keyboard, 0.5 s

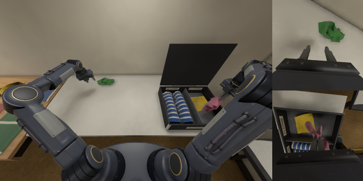R 546 470 346, 0 100 0, 17 0 -99, 3. L -396 538 589, -1 93 38, 94 -12 32, 50. Base. Head 0 49. Camera 687, 0 75 66, 100 0 0

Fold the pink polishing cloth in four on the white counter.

R> a61 r24 w2 q19 x3
